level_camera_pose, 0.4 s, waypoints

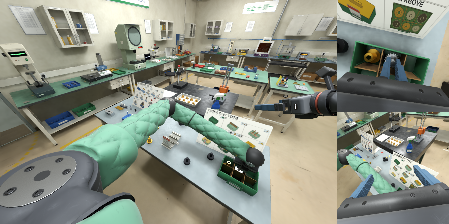R 399 232 374, -19 54 82, 97 -4 25, 110. L 445 691 376, 20 94 28, 82 0 -57, 13. Base. Camera 757, 0 57 82, 100 1 0
R600558343481554582597496525110 L611673344520594528582500443013 B500500500

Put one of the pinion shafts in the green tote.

L611677344520594528582500443028
